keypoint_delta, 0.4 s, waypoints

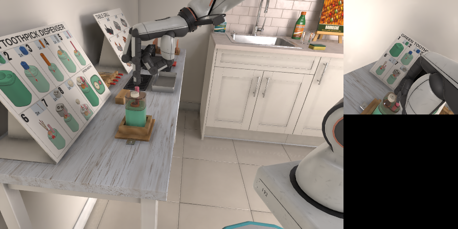R -78 221 598, -29 94 -17, -93 -32 -16, 0, tips 29 63 114, 24 68 177, 9 62 106, -14 57 94, -32 55 85. Camera 1208, 3 48 88, 100 -6 0

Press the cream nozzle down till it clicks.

R525421490500500501500500501t500500500i499500500m500500500r500500500l500499501
